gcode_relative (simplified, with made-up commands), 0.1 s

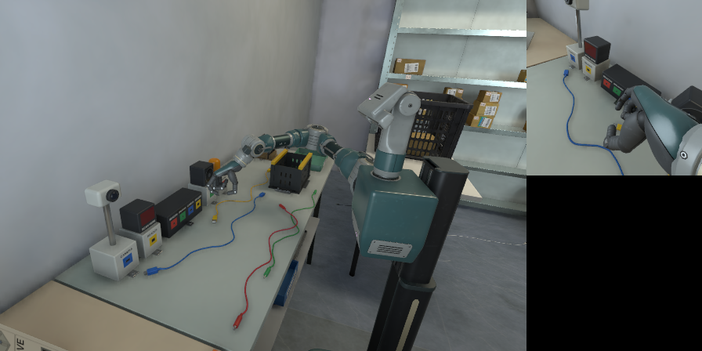R 563 -135 134, -6 39 -92, 99 15 0, 19, tips 17 23 106, 17 70 108, 6 44 74, -10 40 66, -21 39 60. Base. Camera 297 780 630, 12 -91 -39, -99 -15 5

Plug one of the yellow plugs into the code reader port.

G91 G1 X9.6 Y-11.7 Z-16.6 A1.1 B0.3 C0.6 S19.0
